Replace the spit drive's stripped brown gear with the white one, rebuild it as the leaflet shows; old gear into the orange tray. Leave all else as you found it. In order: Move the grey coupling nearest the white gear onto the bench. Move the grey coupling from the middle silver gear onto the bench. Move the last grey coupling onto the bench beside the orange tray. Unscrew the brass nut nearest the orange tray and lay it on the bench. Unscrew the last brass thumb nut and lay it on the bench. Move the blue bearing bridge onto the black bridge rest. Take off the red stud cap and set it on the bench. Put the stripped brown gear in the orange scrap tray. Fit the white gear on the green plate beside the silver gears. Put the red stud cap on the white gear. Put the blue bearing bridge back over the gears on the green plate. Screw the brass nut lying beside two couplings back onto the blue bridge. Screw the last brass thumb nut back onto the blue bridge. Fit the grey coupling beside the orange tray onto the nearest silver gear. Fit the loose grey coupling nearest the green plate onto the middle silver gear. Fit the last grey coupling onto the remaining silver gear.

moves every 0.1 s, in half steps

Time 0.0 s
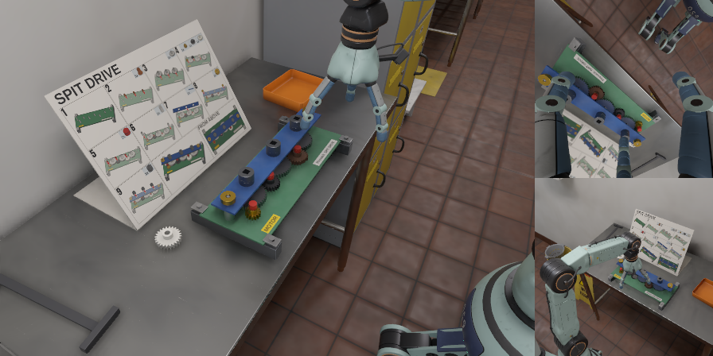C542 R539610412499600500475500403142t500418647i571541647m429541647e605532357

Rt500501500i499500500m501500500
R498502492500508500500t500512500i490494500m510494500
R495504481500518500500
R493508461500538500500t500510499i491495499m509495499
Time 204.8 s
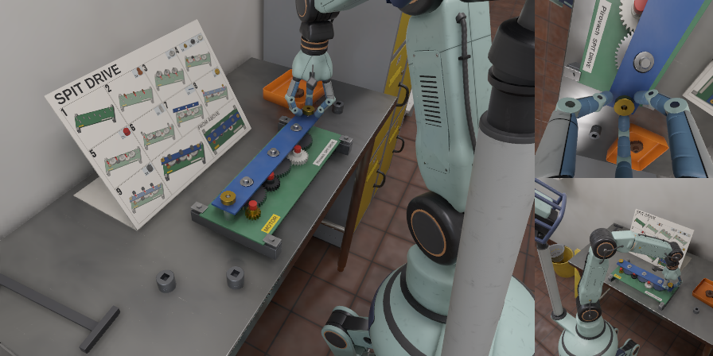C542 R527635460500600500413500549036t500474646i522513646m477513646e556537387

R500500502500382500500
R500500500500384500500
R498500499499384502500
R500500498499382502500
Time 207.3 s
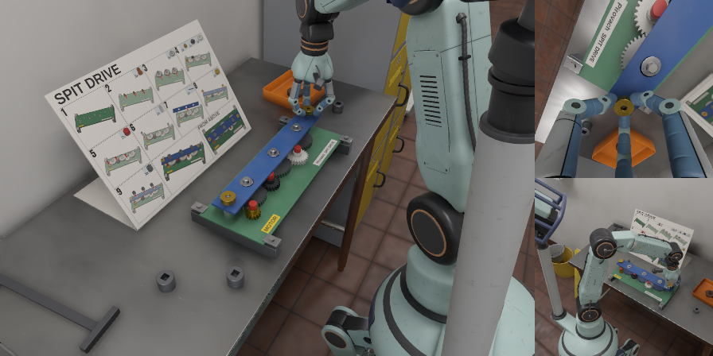C542 R527635460500600500415500553023t500481646i517509646m484510646e556537387

R500498502500618498500
R500500502501618498500
R500500500502618500500
R500498500502616500500i481493490
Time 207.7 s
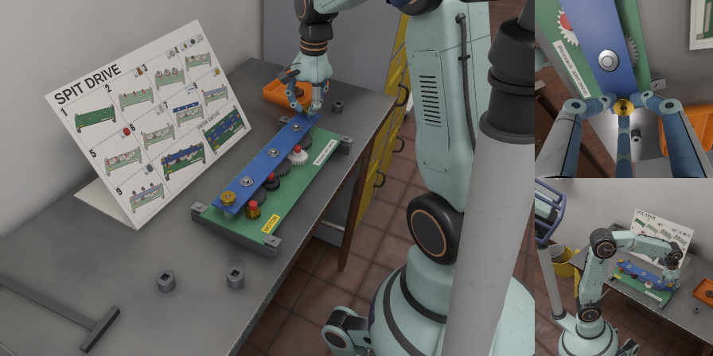C542 R527635460500600500489500599023t500481646i517509645m483510646e556537387

R500498500500618500500
R500500500500618500500
R502500500500616500500
R502498500501616498500
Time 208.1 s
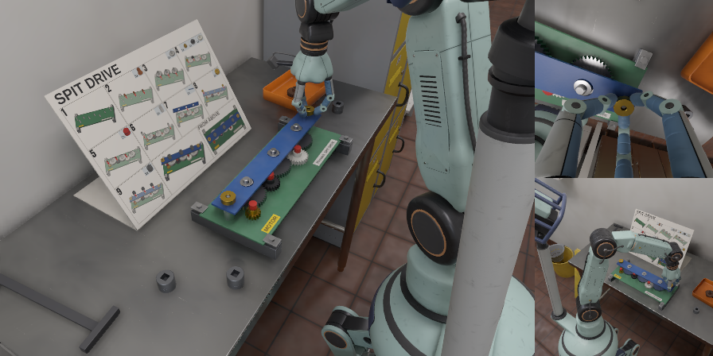C542 R527636460499600500570500571023t500481646i517509645m483510646e556537387

R500498500501616498500
R500500500500618500500
R502500500500618500500
R500498500501618498500
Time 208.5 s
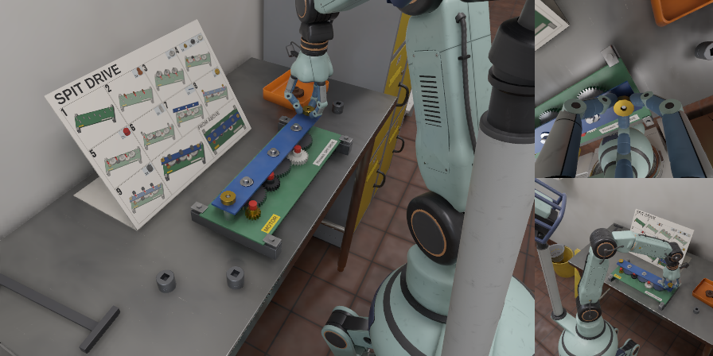C542 R527636461500600500600500491023t500481646i517509645m483510646e556537387

R500498500501610498500t500511495i485495493m514490492
R500500500500570500500t500504499i495498498m505497498
R500500498500524500500t500499500i501500500m499500500
Rt500497500i503501500m498501500
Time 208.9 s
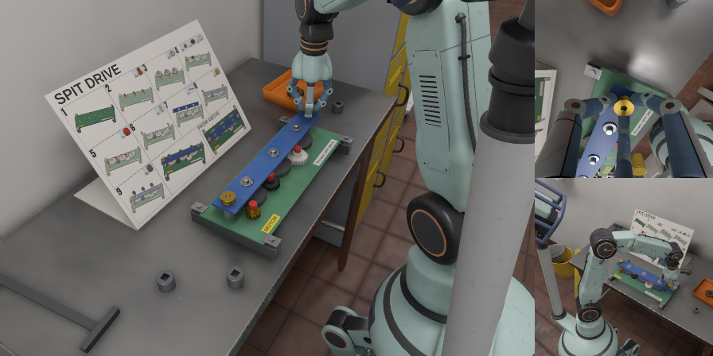C542 R527635460500600500581500442025t500480646i518509646m482511646e555537387

R500500500t500496500i503502500m496502500
hold
Rt500498500
Rt500498500i502501500m498501500
